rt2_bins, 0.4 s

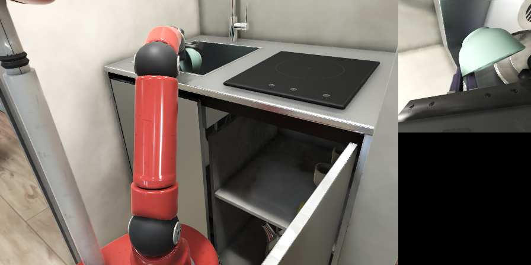R 581 501 856, 68 61 -40, -26 -32 -91, 8. Camera -141 -427 1137, 56 67 -50, 74 -67 -7

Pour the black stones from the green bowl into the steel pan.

0 110 136 122 93 96 155 253
